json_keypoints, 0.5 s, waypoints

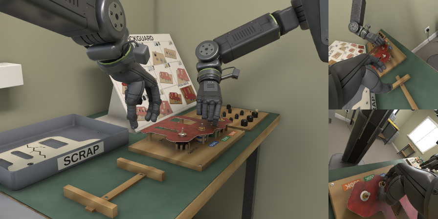R 447 -77 29, -4 5 -100, -76 65 6, 6, tips 14 26 90, 15 53 91, 5 36 61, -8 34 55, -18 33 49. L 384 178 108, 0 0 -100, -38 92 0, 40, tips 13 -13 104, 20 -66 105, 6 -65 105, -8 -34 56, -18 -33 50. Base. Camera -68 461 273, 78 -57 -26, -59 -81 1
{"right": {"points": [452.3, -82.8, 148.5, 457.1, -85.2, 27.9, 437.3, -68.4, 29.6], "thumb": [14.3, 26.1, 89.7], "index": [14.8, 53.1, 91.1], "middle": [5.5, 36.2, 61.0], "ring": [-8.2, 33.7, 54.7], "little": [-18.1, 32.7, 49.3]}, "left": {"points": [384.3, 178.3, 227.7, 372.4, 205.9, 107.7, 395.2, 150.6, 107.7], "thumb": [12.8, -13.1, 104.3], "index": [19.6, -65.7, 105.2], "middle": [5.5, -65.3, 104.9], "ring": [-7.9, -33.9, 55.6], "little": [-17.7, -32.6, 50.0]}, "base": [0.0, 0.0, 0.000]}

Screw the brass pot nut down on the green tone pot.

{"right": {"points": [449.4, -83.6, 151.3, 450.4, -85.1, 30.9, 443.1, -66.5, 32.3], "thumb": [15.7, 35.5, 86.5], "index": [16.2, 43.5, 88.1], "middle": [5.5, 36.6, 56.6], "ring": [-8.2, 33.8, 52.0], "little": [-17.3, 32.8, 47.3]}, "left": {"points": [383.9, 178.3, 228.0, 372.1, 205.6, 108.0, 394.7, 150.7, 107.9], "thumb": [13.0, -12.8, 104.3], "index": [19.6, -65.1, 105.2], "middle": [5.0, -66.1, 104.9], "ring": [-8.7, -33.9, 55.8], "little": [-17.5, -32.6, 50.1]}}
